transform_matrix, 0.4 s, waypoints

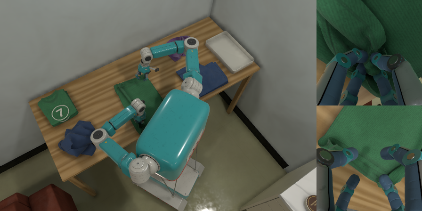R 422 -324 890, 10 17 -98, 47 86 20, 44, tips 0 -28 123, 28 0 123, 0 29 123, -29 0 123. L 279 -61 806, 0 0 -100, -47 -88 0, 2, tips 0 8 124, 10 0 124, 0 -8 125, -8 0 125. Base. Camera -181 492 2351, 24 -41 -88, -86 -50 0
right matrix: -0.877 0.470 0.097 0.422 0.480 0.860 0.172 -0.324 -0.002 0.198 -0.980 0.890; gripper: 0.044; thumb: 0.000 -0.028 0.123; index: 0.028 0.000 0.123; middle: 0.000 0.029 0.123; ring: -0.029 0.000 0.123
left matrix: 0.882 -0.472 -0.004 0.279 -0.472 -0.882 0.001 -0.061 -0.004 0.000 -1.000 0.806; gripper: 0.002; thumb: 0.000 0.008 0.124; index: 0.010 0.000 0.124; middle: 0.000 -0.008 0.125; ring: -0.008 0.000 0.125
base: 0.000 0.000 0.000

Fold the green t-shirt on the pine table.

right gripper: 0.043; middle: 0.000 0.028 0.123
left matrix: 0.882 -0.472 -0.004 0.279 -0.472 -0.882 0.001 -0.062 -0.004 0.000 -1.000 0.810; gripper: 0.000; thumb: 0.000 -0.027 0.093; index: -0.034 0.000 0.076; middle: 0.000 0.035 0.073; ring: 0.040 0.000 0.071
